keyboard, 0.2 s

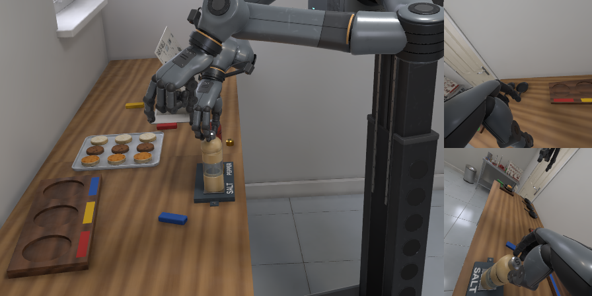R -64 578 1404, -1 100 -1, -47 -1 -88, 30, tips 17 24 124, 26 70 125, 6 70 124, -13 40 67. L -119 388 1058, -12 98 17, 77 -1 63, 46, tips 17 -4 124, 27 -88 125, 6 -44 75, -13 -40 66. Base. Camera 1610, -2 41 91, 100 6 0

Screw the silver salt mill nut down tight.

R> d1 x11 thumb 0 4 0 index -1 -4 0 middle 0 -4 0 L> x1
